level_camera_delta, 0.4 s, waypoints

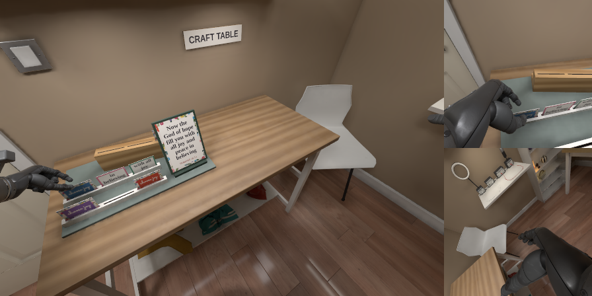R 395 185 229, -6 47 88, 89 42 -16, 96, tips 15 -12 123, 21 106 124, 4 106 125, -13 107 122, -28 104 102. L -488 441 334, 46 83 32, 62 -4 -78, 11, tips 15 -29 124, 15 -65 125, 7 -44 74, -10 -41 66, -22 -40 59. Base. Camera 537, -1 67 74, 100 2 0

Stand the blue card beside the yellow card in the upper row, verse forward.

R500500500500500500500 L501501502500500500501t501501500i500501500m500500500r500500500l500500500 B500500500
